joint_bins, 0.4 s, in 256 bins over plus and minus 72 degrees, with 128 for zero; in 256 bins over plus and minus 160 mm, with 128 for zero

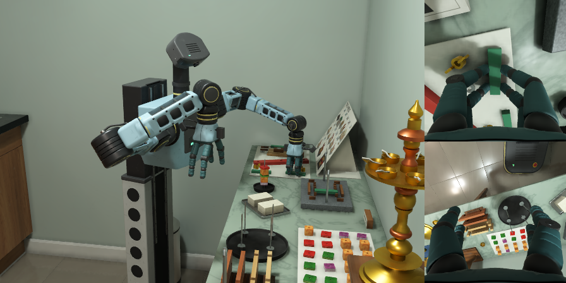R joints 135 84 -99 125 -64 115 137, 319 -327 295, 0 0 -100, 0 100 0, 112, tips 19 -66 131, 19 66 131, -19 66 131, -19 -66 131. L joints 107 96 -123 110 -97 76 -70, 363 459 23, 0 0 -100, 8 -100 0, 15, tips 19 15 130, 19 -16 131, -19 -16 131, -19 15 131. Torso joints 648. Base. Camera 917 -1532 776, -42 86 -29, 90 43 0

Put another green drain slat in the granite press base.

128 128 128 128 128 128 128 255 128 128 128 128 128 128 128 128 128 128 128 128 129 129 130 129 128 131 128 0 128 125 126 128 133 123 128 132 123 128 123 123 128 128 128 128
